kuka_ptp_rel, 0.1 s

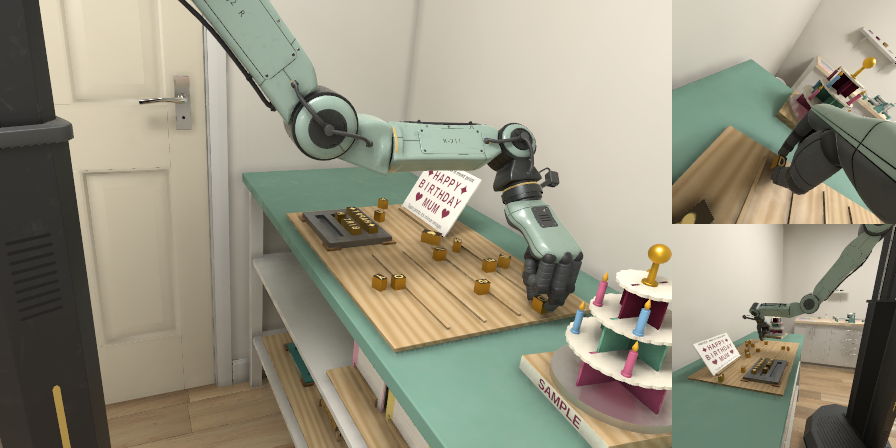R joints 30 31 58 -39 -86 88, 548 -423 38, 0 -4 -100, -44 -90 4, 8, tips 19 35 149, 21 72 150, 8 52 89, -13 48 80. Torso joints 716. Base. Camera -246 -674 452, 68 63 -38, 70 -71 6

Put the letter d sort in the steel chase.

PTP_REL {A1 0.01, A2 -0.02, A3 0.11, A4 0.01, A5 -0.06, A6 -0.06}
GRIP(0.0)
SET_thumb({thumb_x 0.0, thumb_y 1.1, thumb_z -0.6})
